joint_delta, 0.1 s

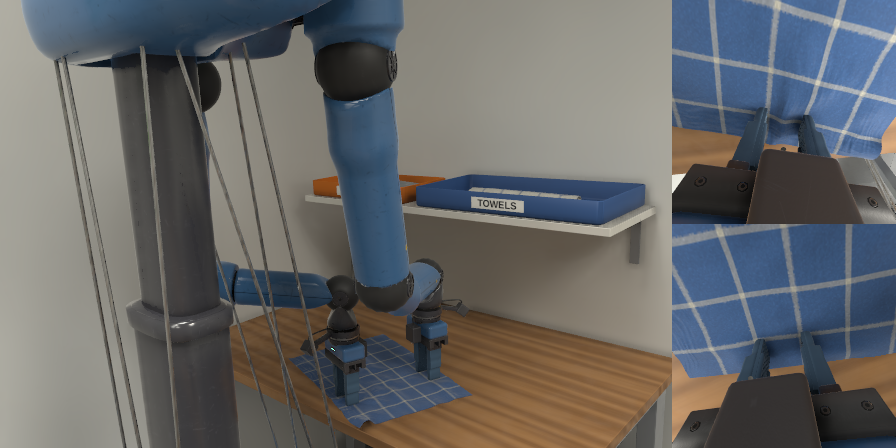R joints -24 9 73 0 -82 -137, 450 -54 14, 0 0 -100, 34 94 0, 38. L joints -50 -13 97 0 -84 30, 253 12 13, 0 0 -100, -34 -94 0, 37. Torso joints 764. Camera -565 -805 623, 69 69 -20, 70 -71 -5

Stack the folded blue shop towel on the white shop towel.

R500501494500504500494 L501501498500502499494
